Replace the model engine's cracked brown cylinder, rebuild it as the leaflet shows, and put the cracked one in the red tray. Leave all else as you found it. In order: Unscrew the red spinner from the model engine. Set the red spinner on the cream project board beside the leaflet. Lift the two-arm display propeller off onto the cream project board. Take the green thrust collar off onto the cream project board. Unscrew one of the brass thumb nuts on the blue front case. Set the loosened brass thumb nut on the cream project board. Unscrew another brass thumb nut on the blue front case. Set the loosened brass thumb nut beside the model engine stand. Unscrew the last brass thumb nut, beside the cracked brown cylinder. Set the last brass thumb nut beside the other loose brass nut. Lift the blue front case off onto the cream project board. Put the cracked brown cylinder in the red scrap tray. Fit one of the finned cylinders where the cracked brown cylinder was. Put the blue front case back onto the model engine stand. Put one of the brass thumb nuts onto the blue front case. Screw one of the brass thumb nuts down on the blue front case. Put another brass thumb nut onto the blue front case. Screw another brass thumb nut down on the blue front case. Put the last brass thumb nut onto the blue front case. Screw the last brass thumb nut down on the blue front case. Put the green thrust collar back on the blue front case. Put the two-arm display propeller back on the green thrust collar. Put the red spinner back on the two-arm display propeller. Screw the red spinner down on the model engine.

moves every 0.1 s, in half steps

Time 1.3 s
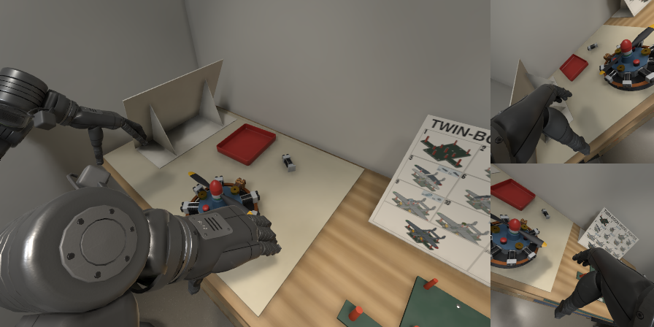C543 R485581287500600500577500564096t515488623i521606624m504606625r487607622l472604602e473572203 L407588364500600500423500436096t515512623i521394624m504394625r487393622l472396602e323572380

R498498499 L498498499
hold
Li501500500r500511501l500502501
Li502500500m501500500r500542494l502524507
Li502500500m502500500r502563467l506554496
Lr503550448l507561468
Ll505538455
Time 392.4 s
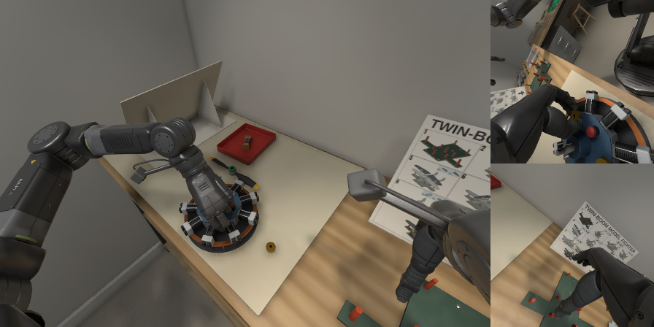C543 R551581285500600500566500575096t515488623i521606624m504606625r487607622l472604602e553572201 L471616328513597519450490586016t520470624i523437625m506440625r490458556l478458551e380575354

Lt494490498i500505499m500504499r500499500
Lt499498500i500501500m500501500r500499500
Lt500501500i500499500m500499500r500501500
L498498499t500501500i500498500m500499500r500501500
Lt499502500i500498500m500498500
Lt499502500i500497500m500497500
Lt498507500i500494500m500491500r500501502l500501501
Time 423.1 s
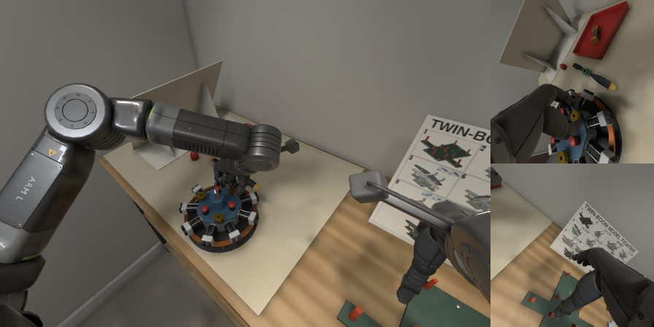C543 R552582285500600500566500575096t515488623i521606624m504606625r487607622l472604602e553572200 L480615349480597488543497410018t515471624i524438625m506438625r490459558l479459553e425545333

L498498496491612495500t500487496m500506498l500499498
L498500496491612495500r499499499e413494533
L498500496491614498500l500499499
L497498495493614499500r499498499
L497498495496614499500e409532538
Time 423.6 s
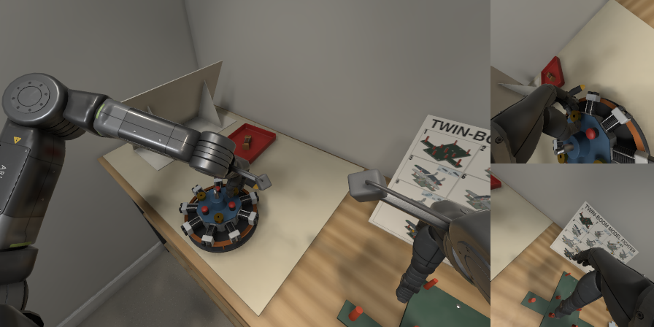C543 R551581285500600500566500575096t515488623i521606624m504606625r487607622l472604602e553572201 L480615349477597503448490415018t515471624i524438625m507438625r490458556l478458551e403544341

L497500495497614500500
L495500493500610500500e422540528
L494500495500608500500e432546525
L494498495500602500500
L494500498500598500500
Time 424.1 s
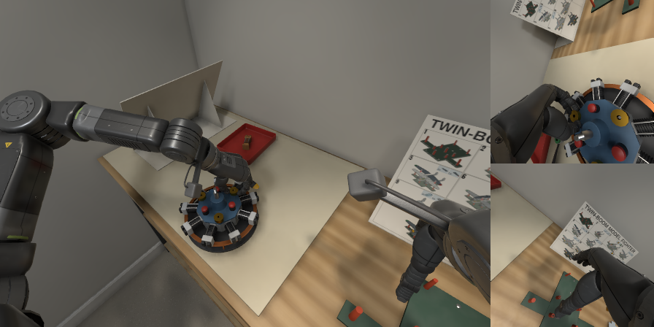C543 R551581286500600500566500575096t515488623i521606624m504606625r487607622l472604602e553572200 L480615349489597521401490494018t515471624i524438625m507438625r490457556l478458551e384555348

L494500498500596500500e482574526
L494498498500598500500
L493500499499604502500e518578522
L494500501500606500500t500490498i499504499m500504499
L494500501500590500500t500497500i500501500m500501500
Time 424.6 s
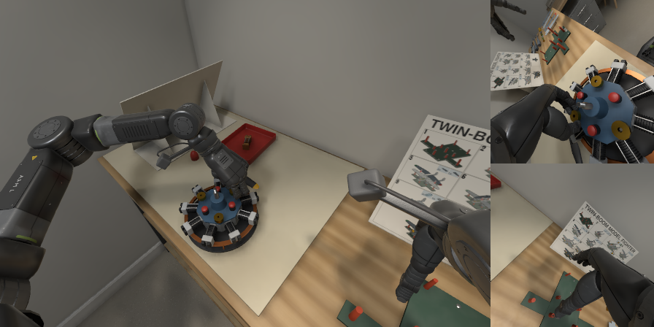C543 R551582286500600500566500575096t515488623i521606624m504606625r487607622l472604602e553572200 L480615349506597522425490565018t515471624i524438625m507438625r490457556l478458551e385572354

L496498499502562501500t500501500i500499500m500499500
L498498499502510501500t500501500i500499500m500498500e508494499
L500500497502464501500t500502500i500498500m500498500
L500498497502426501500t500502500i500497500m500497500
L501498498500404500500e465458490
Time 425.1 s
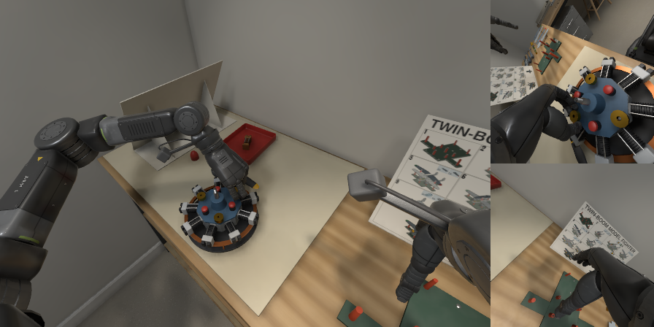C543 R551581286500600500566500575096t515488623i521606624m504606625r487607622l472604602e553572200 L480616349507597522431489572023t515474624i524435625m507435625r490457556l478458551e385572353

L503496500501398498500t500501500
L504496498501402498500
L504498498500404500500e510448485
L503498500498404499500i500499500m500498500r500501502l500501501
L504498501500398500500r500502506l501502505
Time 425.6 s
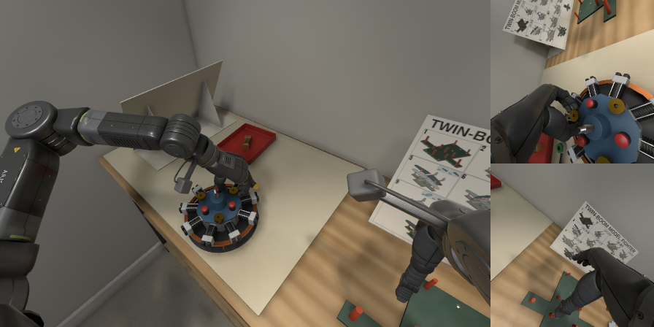C543 R551582286500600500566500575096t515488623i521606624m504606625r487607622l472604602e553572201 L480616349488597520401489495026t515475624i524434625m507434625r490457556l478458551e384559350

L504496501500394500500i500498500r500501505l500501504
L503496502500388500500r500501503l501502504e574454477
L500496503501384498500r500500502l501502503
L500498503503384500500r500500502l501501503e590466469
L499500502506384499500r500500502
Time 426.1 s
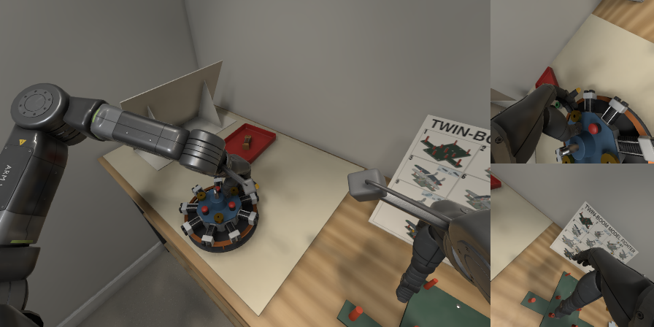C543 R551581285500600500566500575096t515488623i521606624m504606625r487607622l472604602e553572200 L480615349478597505439490421028t515475624i524432625m507432625r490459562l479462557e402549344

L499498502507386501500r500500502e595484463
L497500500509386502500r500500502l500500501e591488459
L498498503509388505500r500500502l500500501
L496498502508386506500t500499500r500501502e584516467
L496500502505386507500t500495500i500504500m500504500
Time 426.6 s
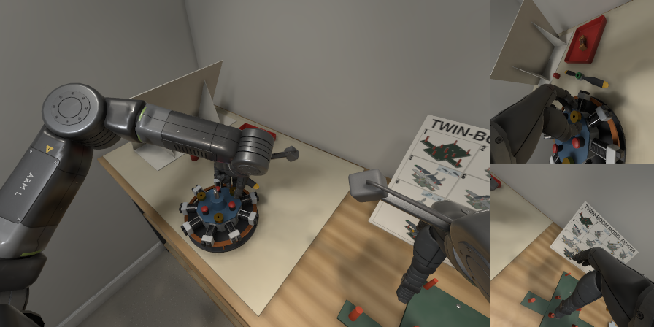C543 R552581285500600500566500575096t515488623i521606624m504606625r487607622l472604602e553572200 L480616350480597488543497410028t515475624i524432625m507432625r490459566l479461559e424548335

L496498502503386505500t500495500
L493500502500402503500t500495500i500504500m500504500e540534491
L493498502500424500500t500496500i500504500m500499500e527514488
L494496501500456500500t500501500i500502500
L496498499500482500500t501495498m499502499r500500499
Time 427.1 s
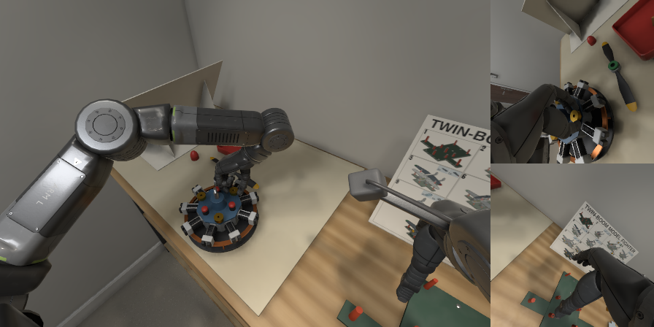C543 R551581285500600500566500575096t515488623i521606624m504606625r487607622l472604602e552572200 L480615350491597477593500464021t514471625i524436625m507434625r490460566l479461559e434553332

L497500500500496500500t502489497i499503499m499505499r500500497l501499498
hold
Lt502489497i499504498m500504499r500500497l501499497
Li499505499r500500497
Li499505499r500500497l500500498
L493498502r500500497l500500498e500496497
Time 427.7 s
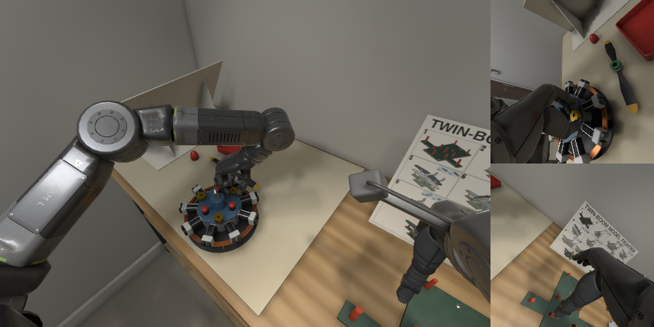C543 R552582285500600500566500575096t515488623i521606624m504606625r487607622l472604602e552572200 L480616349492597477594500466017t514469624i524436625m506437625r490460561l479460555e434554333

Ll500500498
Lt503487497m500504499r500499497l500499498
Lt503485496i499505498m500504498l500499498
Li499506498r500499498l500499498
Lr500499498l500499498
L496498502500506500500
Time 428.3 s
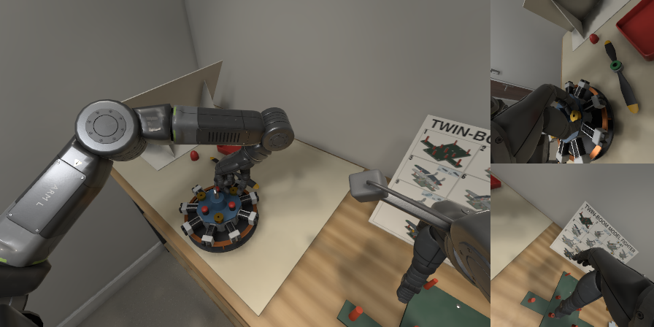C543 R552581285500600500566500575096t515488623i521606624m504606625r487607622l472604602e553572200 L480616350492597477594500466017t514470624i524437625m506438624r490459557l478459552e434553332

L497498500500528500500r500499499
L497498500500554500500
L498498499500582497500e477464494
L498498499498604496500
L498498499497612495500
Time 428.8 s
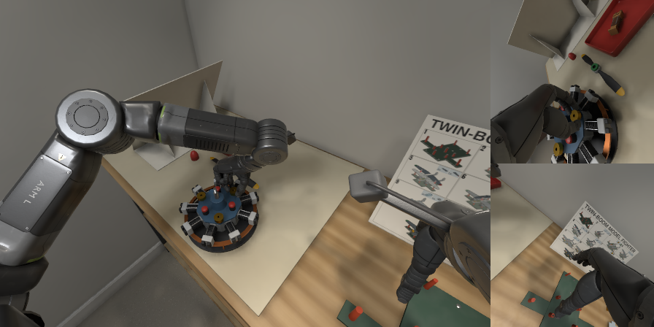C543 R552582285500600500566500575096t515488623i521606624m504606625r487607622l472604602e553572201 L480616349482597484564498423017t515470624i524437625m506438624r490458556l478458551e429547332

L498498499495614493500
L497498498492614494500e419480528
L497498498491614495500
L498498496491614498500e413502533
L498498496493616499500
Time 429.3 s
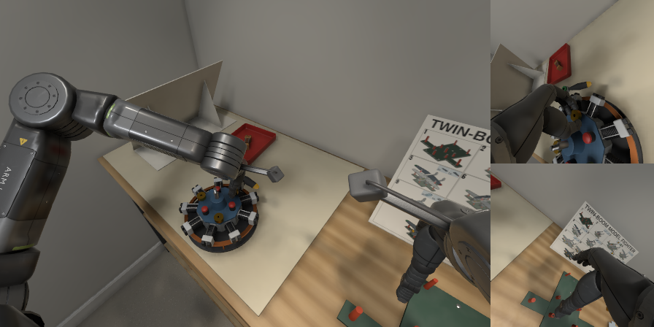C543 R551581285500600500566500575096t515488623i521606624m504606625r487607622l472604602e553572201 L480616349477597498470491405017t516469624i524436625m506439624r490458556l478458551e408543339

L498498496496616499500t499485495r499499499
L497498495498616499500e409536535
L495498493498612499500
L494498495500608500500
L495498496500604500500
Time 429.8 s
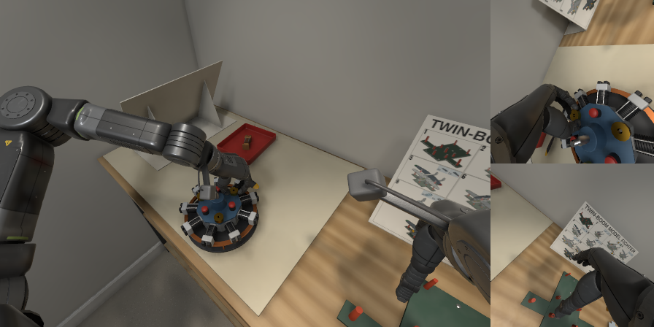C543 R551581286500600500566500575096t515488623i521606624m504606625r487607622l472604602e553572201 L480616349483597516407490464017t515469624i524436625m506438624r489457556l478458551e387552347

L495498496500600500500
L494498498500596500500
L494498498500596500500e494570523
L494498498502602501500
L493498499500608500500t500489497i499506498m500503499
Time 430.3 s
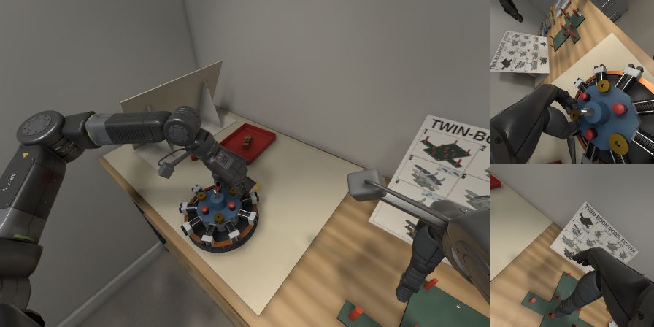C543 R551582286500600500566500575096t515488623i521606624m504606625r487607622l472604602e553572200 L480616349503597523417490555017t515469624i524436625m506438624r489457556l478458551e382568353

L494498498500594500500t500496499i500502500m500501500
L494498498500570500500t500501500i500499500m500499500
L495498496502522501500t500501500
L498498496502474501500t500501500i500498500m500498500
L500498497502430501500t500502500i500497500m500498500
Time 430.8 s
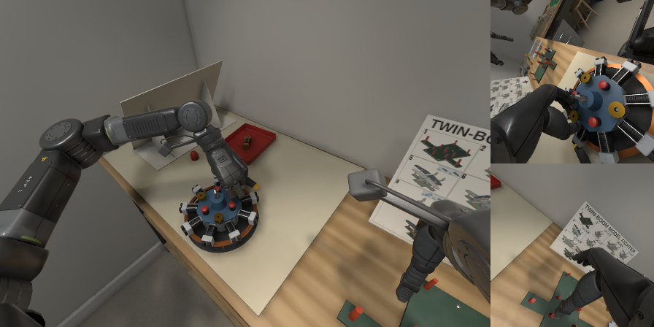C543 R551581286500600500566500575096t515488623i521606624m504606625r487607622l472604602e553572200 L479616349512597520445490583021t515471624i524435625m506436624r489457556l478458551e387573354

L501498498500406500500m500497500
L503498500501398498500i500499500e475460490
L504498498501400498500
L504496498500402500500
L504498498498404499500m500501500e521450486
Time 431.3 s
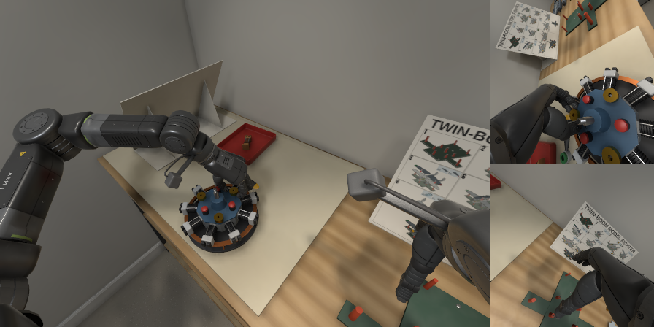C543 R551581285500600500566500575096t515488623i521606624m504606625r487607622l472604602e553572200 L479616349492597522402489514025t515473624i524432625m506433624r489457556l478458551e382564351

L504498501498400499500t500502500r500501504l501502504
L503496502501396498500m500500501r500501503l500501503
L503496502500390500500m500499501r500502506l501502506
L502496504500386500500i500499500l500501503e583460476
L500498503503384500500l500500503
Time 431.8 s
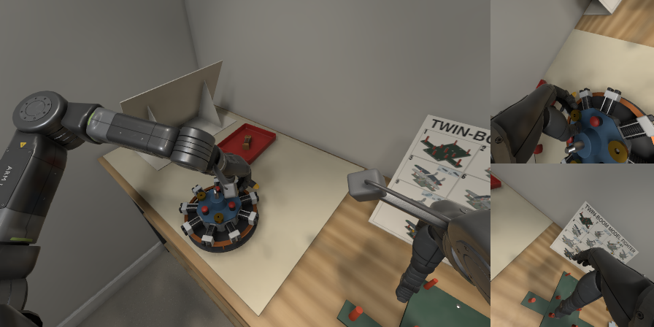C543 R551582286500600500566500575096t515488623i521606624m504606625r487607622l472604602e553572200 L480616349478597507429489431027t515474624i524432625m506433625r490460562l478461556e396553347

L499498502506384499500m500499500r500500502l500500502e594472468
L499498502507386501500r500500502
L497498500509386502500
L497500500508386503500r500500502l501500501e589506468
L496500502508386506500l501500501e586500459
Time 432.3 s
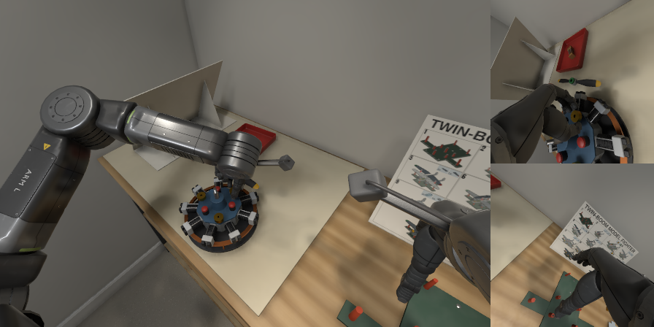C543 R552581285500600500566500575096t515488623i521606624m504606625r487607622l472604602e553572201 L480616350479597491520495402028t515474624i524431625m506432625r490460564l478461558e418550340

L496498502505386507500t500495500i500505500m500505500e577506461
L496496502503386505500
L494498501502398504500t500495500i500505500m500505500e548530484
L493500502500420503500t501501500i500505500m500505500e536516483
L495498503500448500500i500505500m500505500
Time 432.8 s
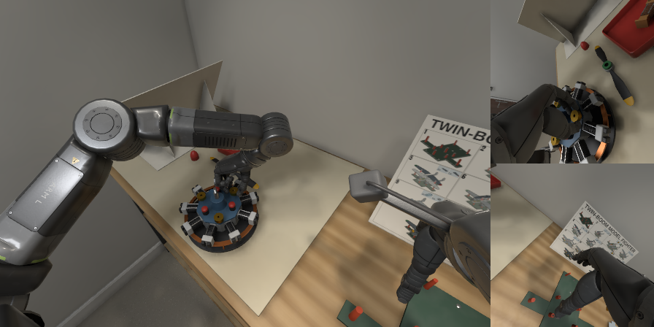C543 R552582285500600500566500575096t515488623i521606624m504606625r487607622l472604602e553572201 L480616350489597478590500456020t514472625i524437626m506437626r490460565l479461559e433553333

Lt501495498i499501499m500501499e509502495
Lt501489498i499502499m500503498r500500498l500500499
L497498498500500500500t501487497i499503498m500504497r500500497l501500497
Lt501489498
Lt501489497i499505498m500505498r500500497l501499497
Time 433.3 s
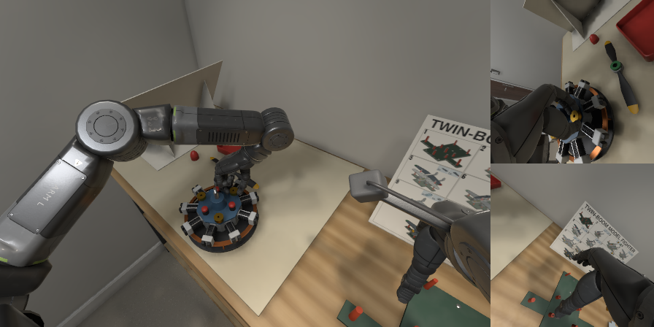C543 R552582285500600500566500575096t515488623i521606624m504606625r487607622l472604602e553572200 L480616350491597477594500466017t515470624i524438625m506438625r490460563l479461557e434553332

L496498499500504500500r500500497
L497498500500522500500i499505499l500500498
L498498499500546500500t500488497r500499497l500500498
L498498499500578497500t500489497l500500498e477468497
L500498497498600496500t500490498r500499497l500499498
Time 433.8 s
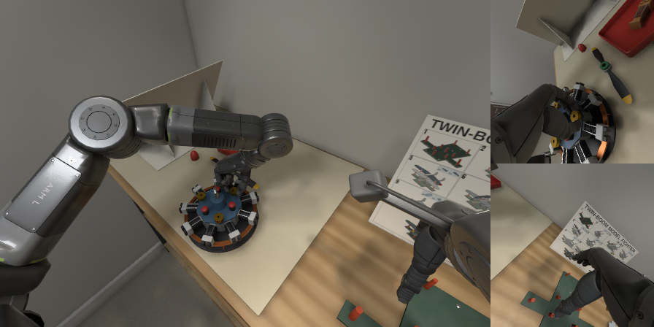C543 R552582285500600500566500575096t515488623i521606624m504606625r487607622l472604602e553572200 L480616350486597480580500439017t515470624i524438625m506438625r490459559l478460553e431550332

L498498496497612495500m500504499l500499498e445458508
L498498496495612493500t500488497m500504498r500499498
L497498498492612494500t499487496i499506498m500505498l500499499
L497500498491612495500t499486496i499507498m500506498r500499499e413490533
L497500498490614497500r500499499
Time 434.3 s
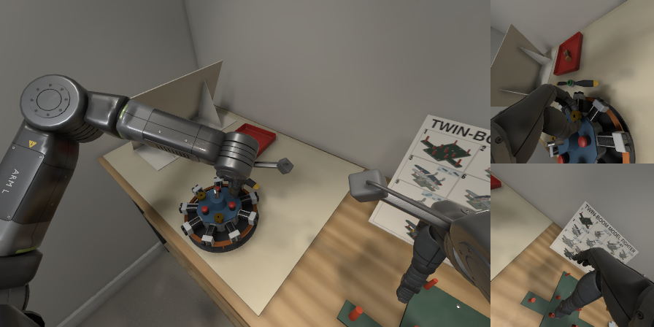C543 R552581285500600500566500575096t515488623i521606624m504606625r487607622l472604602e553572201 L480616349478597493503494400017t516470625i524438625m506439625r490458556l478459551e414543337

L497498495493614499500i499506498m500505498e409512535
L497500495494614501500t498486496
L495500493497614500500e412534535
L494500495498612499500e416544533
L491498495498608499500e425548527
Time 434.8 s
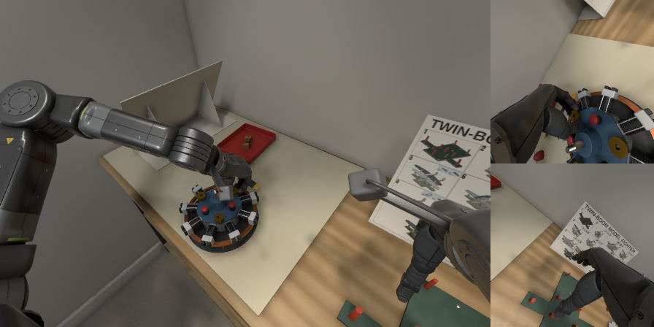C543 R551581286500600500566500575096t515488623i521606624m504606625r487607622l472604602e553572200 L480616349481597514413490452017t515469624i524438625m506438625r490457556l478458551e391549345

L492500497497604500500e439554526
L494500498497600500500
L493498499498598499500e475572526
L493500499498596499500t499488496
L492500501500600500500t499491497i499505499m500504499e508578522
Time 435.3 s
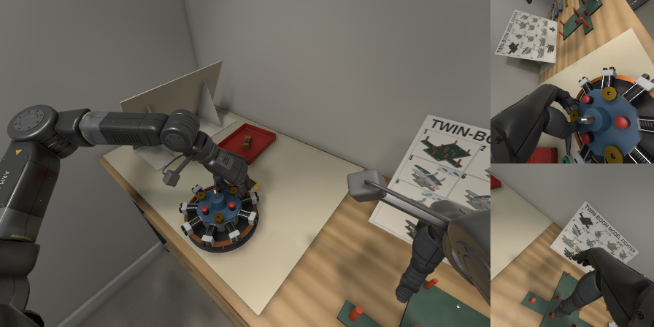C543 R551582285500600500566500575096t515488623i521606624m504606625r487607622l472604602e553572200 L480616349497597523405490528016t515469624i524438625m506438625r490457556l478458551e381564351

L492498501502606501500
L492500501500598500500t499496499i500502499m500502499
L494500501500578500500t500501500i500500499m500500499
L497500500500532500500i500499500m500499500
L498498499502484501500t500501500i500498500m500499500
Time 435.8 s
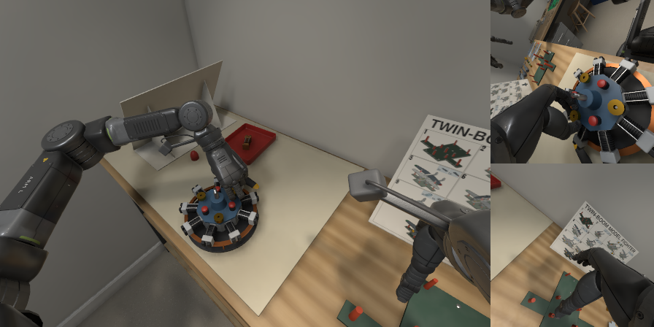C543 R552582286500600500566500575096t515488623i521606624m504606625r487607622l472604602e553572200 L479616349514597518451491587019t515471624i524437625m506436625r490457556l478458551e388575354

L500498497502440501500t500502500i500497500m500498500e472478496
L501498498502412501500t500504500i500496500m500497500
L503498500500400500500m500497500
L504496498500400497500e484458488
L504496498498402499500r500502503l500500502
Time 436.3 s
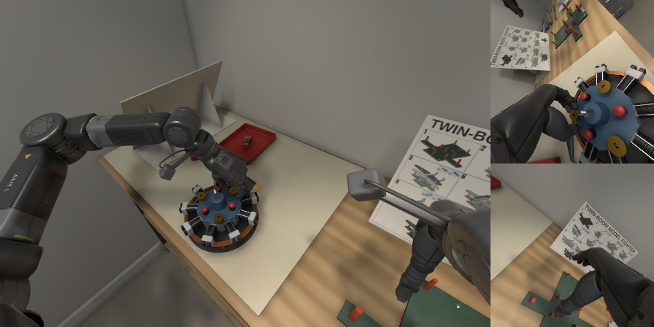C543 R551581286500600500566500575096t515488623i521606624m504606625r487607622l472604602e553572201 L479616349498597523407489535027t515475624i524432625m506432625r490457556l478458551e382567352

L504496498500402500500r500502506l501502505
L503498500500398500500l500501504e538448484
L503498500500394500500t500499500i499499500m501500500r500501507l501502505
L502496501501390498500t500495500i499504500m501505500l501501504
L503498502501388498500i500503500
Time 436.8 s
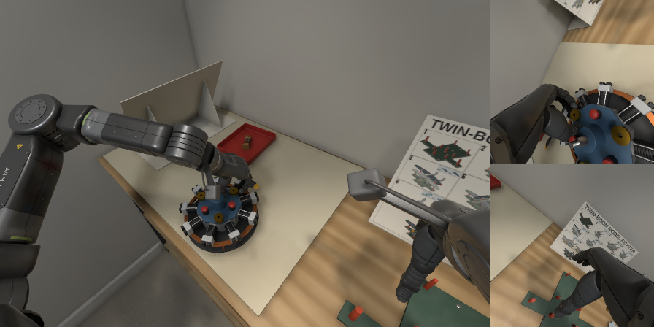C543 R551581285500600500566500575096t515488623i521606624m504606625r487607622l472604602e553572201 L480616349480597513415489449025t514473624i524433625m506433625r490460565l479461558e391555348

L500498503500400500500t501495500i500504500m500505500e576470478
L499498502500422500500t500496500i500498500m500505500l500500501
L500496500500466500500t501501500m500505500
L500498497500512500500t501498500i500499501m500501500
L498498496500558500500t503492498i500504500m499502499l500500499
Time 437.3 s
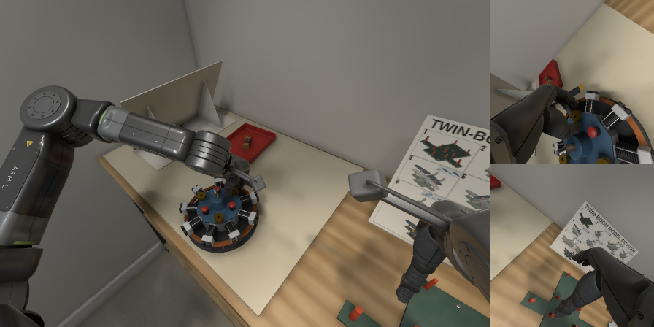C543 R552582285500600500566500575096t515488623i521606624m504606625r487607622l472604602e553572201 L480616350477597503448490415022t514472625i524433625m507439626r490460566l479461560e401551346

L495500493500590500500t503485496i499507498m499504497r500500497l500500497e434524519
L495498493498606499500t502483495i499507498m500507497l501500497e427530519
L495498493497610500500t500486496r500500497
L497498495498608499500t498489497m500505498r500500497l501499498
L497498495500602500500t497491498l501500498
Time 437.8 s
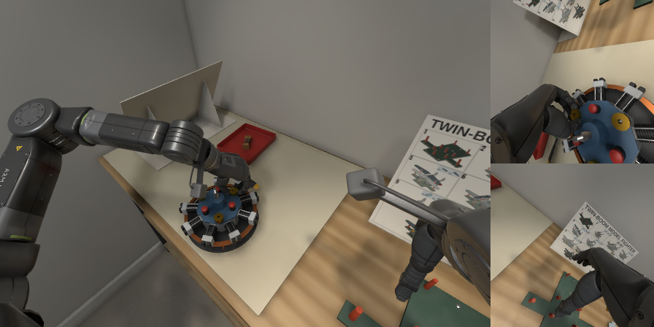C543 R551581286500600500566500575096t515488623i521606624m504606625r487607622l472604602e553572201 L480616349485597518403489476016t517468624i523434625m506439625r490460563l479461557e385560350

L495498493500600500500t496490497r500500497l500500498
L495498493500598500500t496488496i499508498m501505497r500500497l500500498e493542512
L494498495500602500500t495488496l500500498e507540511
L492498494500604500500t494488496r500499498l500499498e530538511
L493498492499596502500t493488496i499510497l500499498e539530508
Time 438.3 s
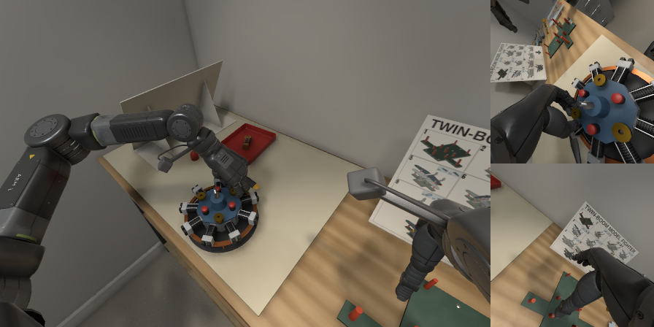C543 R552581286500600500566500575096t515488623i521606624m504606625r487607622l472604602e553572200 L480616351507597523425490565014t514466624i524433626m506442624r491460558l479460553e383570353

L491498488499580502500t498490497i499512497m500503499r499499499
L489496489499554502500
L489496491499528502500t504489497i499510497r500499499l500499499
L489498494499510504500
hold
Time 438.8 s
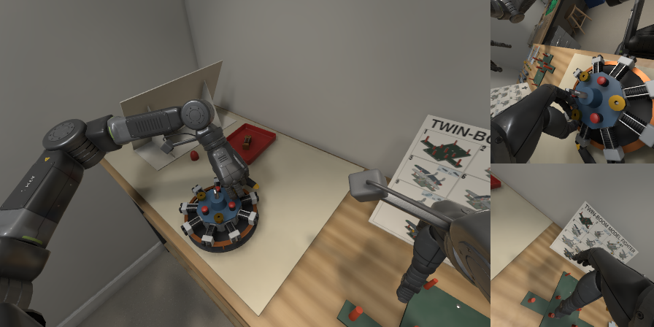C543 R552581285500600500566500575096t515488623i521606624m504606625r487607622l472604602e553572200 L480616350516597518456491589013t510467624i524436625m505442625r490459557l478459551e389574354

Lt505487497i499508498r499499499
Lt504490497i499506498
Lt501497499i500502499m500501499r500499500
Lt500501500i500499500m500499500r501501501
L491498495t500501500i500499500m500498500
Lt500501500i500498500m500498500
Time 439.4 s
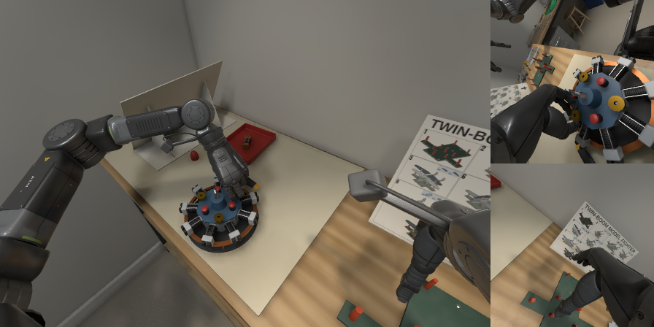C543 R551581285500600500566500575096t515488623i521606624m504606625r487607622l472604602e553572200 L480615349515597518456490589018t509469624i524434625m505440625r491459557l478458551e389574354

Lt501502500i500497500m500498500
Lt502506500i500495500m500494500r500500501l500501501
Lt504506500i500497500m501493499r499501504
Lt504504500i499500500m501493499l500502505
Lt503501500m501497500r500500506l500501504
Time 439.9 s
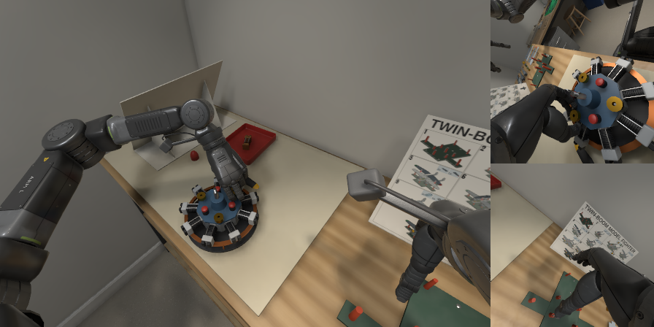C543 R551581286500600500566500575096t515488623i521606624m504606625r487607622l472604602e553572200 L479616349515597518456490589030t513475624i523431625m506431624r490460561l478460554e389574354

L497500498500496500500i500500501m501500501r500500505
L498500499500474500500r500499503l501501503
L500498497500448500500t501499500r500500502l501501503
L501496498502424501500e465468493
L502498497502408501500l500500502e466448488
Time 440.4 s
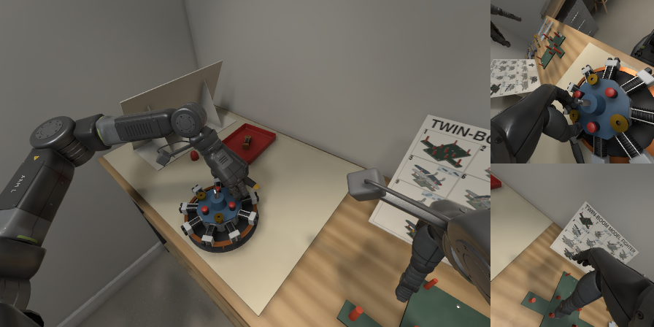C543 R551581286500600500566500575096t515488623i521606624m504606625r487607622l472604602e553572200 L479616349507597522431490571028t515475624i523431626m507432625r490460565l479461558e385571353

L502498497501400498500
L502498497500400497500i500501499
L503498500498402499500t500497501i500506500m500505500e510450485
L504498501498402499500t500496500i500506500
L504496501500400500500t500495500i501500500m500505500
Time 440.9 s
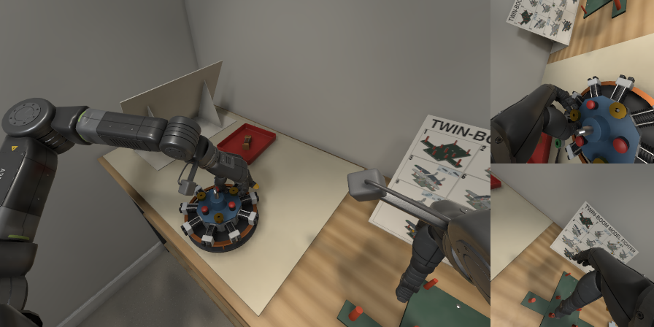C543 R551582286500600500566500575096t515488623i521606624m504606625r487607622l472604602e553572200 L480616349487597519402490486021t515472624i524435626m507436625r490460566l479461559e384558349

L502496501500412500500t500495500i500498499m500506500
L502496501501430498500t500501500i500501500m500501500e545468485
L498498499501478498500t501495498i499506499m499503498
L498498496500528500500t502489496i499509498m499505497r500500497l501499498
L495498496499570502500t503485496i499508498m500506497
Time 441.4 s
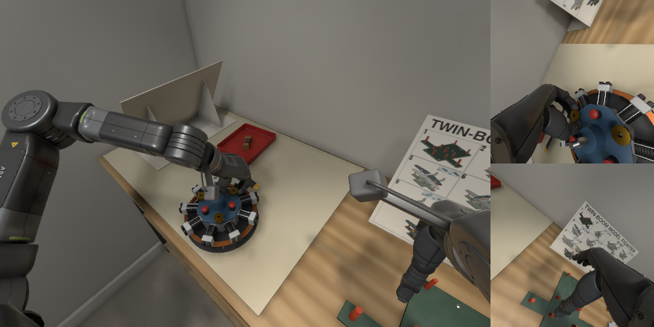C543 R552581286500600500566500575096t515488623i521606624m504606625r487607622l472604602e553572201 L480616349483597516407490465018t515470624i524436625m506438625r490460564l479461558e389554348

L494496495500590500500t501491498i499506499m500504499r500500497l501499497e456536514
L494496495498596499500r500500497
L495496493498598499500t498492498i499508498m500503499l500500498e477570523
L494498495500600500500t498491497i499510497m500504498r500500497l500500498e497592526
L494498498500604500500t497490497l500500498e519606525
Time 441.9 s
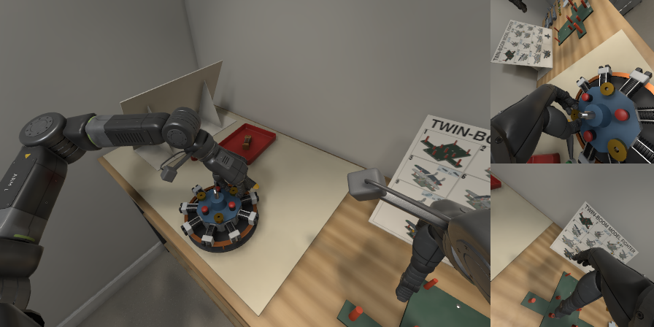C543 R551581286500600500566500575096t515488623i521606624m504606625r487607622l472604602e553572200 L480616349501597523412490546017t518469624i524437626m506438625r490460560l479460555e382568352

L492498497500610500500t496489496m501505497r500499497l500499498e539600518
L493500502500596500500t495490497i499506498l500499498
L495500503500574500500t493489497i499506498m500507497r499499498l500499498
L497500500500542500500t491490497m500507497r499499498l500499498
hold
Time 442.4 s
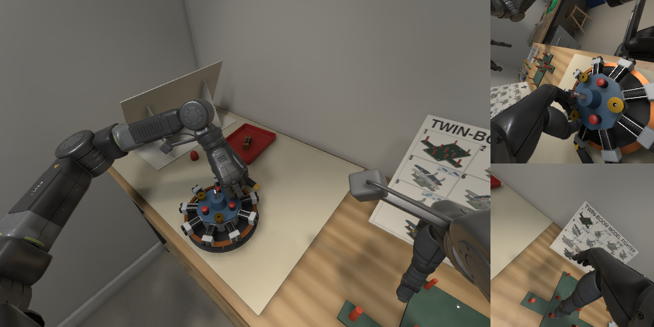C543 R552582286500600500566500575096t515488623i521606624m504606625r487607622l472604602e553572200 L479616349515597518456491589016t518469624i524438625m505437625r490458557l478459552e390582355

L496498499502504501500r500499499
hold
L500498500
Lt498495499i500502500m500504499
L500498500500500500500t501500500i500501500m500501500
Lt500501500i500499500m500499500
Lt499501500i500498500m500498500
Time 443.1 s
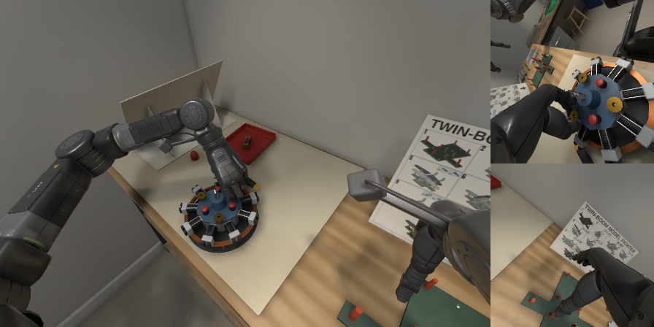C543 R551581285500600500566500575096t515488623i521606624m504606625r487607622l472604602e553572200 L479616349515597518456490589019t517470624i524437625m505435626r490458556l478458551e391582355

Lt499502500i500498500m500498500
Lt499503500i500497500m500497500
Lt499506500i500494500m500495500r500500503l500502502
Lr500501504l501503503
Lm501497500r500502507l500502505
Lt499502500i500497500
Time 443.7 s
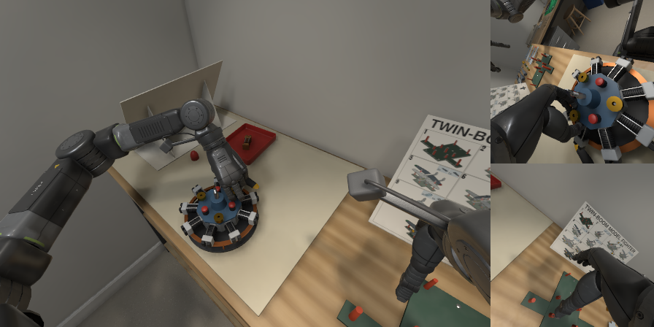C543 R551581286500600500566500575096t515488623i521606624m504606625r487607622l472604602e553572200 L479616349515597518456490589031t516476624i524431625m506429626r490459560l479461554e391582355

L497492498r500501504l500500502
L497482498r500500502l501500502
L498470499i500497500r500500502
L500460500500498500500i500499500l501500502
L498460509499492502500t500501500m500499499r500500501l500500502
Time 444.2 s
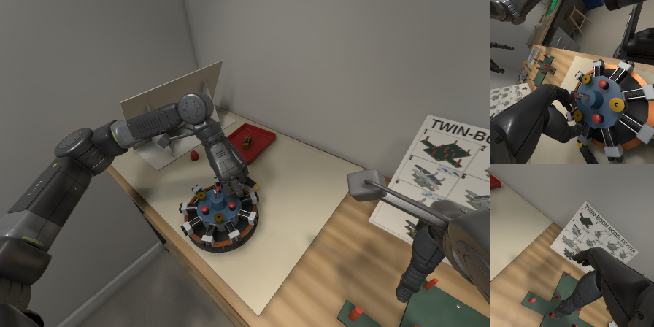C543 R551581285500600500566500575096t515488623i521606624m504606625r487607622l472604602e553572200 L479611349515597518456490589034t515477624i524428625m506429626r490460565l479461558e391580355

L497470520498484503500
L495486539495472503500m500499500
L492502555492458504500
L491512569489450504500e484500500
L490520574488446506500e484502500
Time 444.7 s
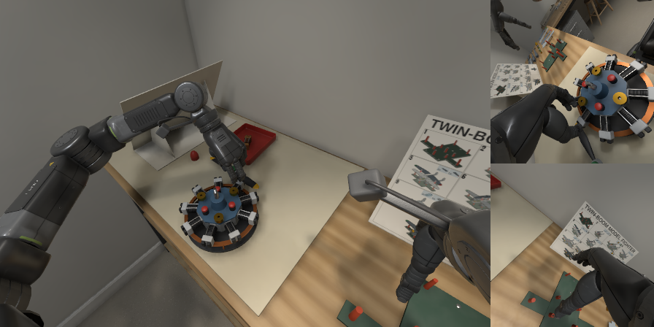C543 R551581286500600500566500575096t515488623i521606624m504606625r487607622l472604602e553572200 L478609360506599515433493574035t515478624i524428625m507428625r490460566l478461559e390579355

L492526575488444503500e484506500
L492532575489442501500
L490534574489444501500
L490540571487446500500
L490542564490452497500
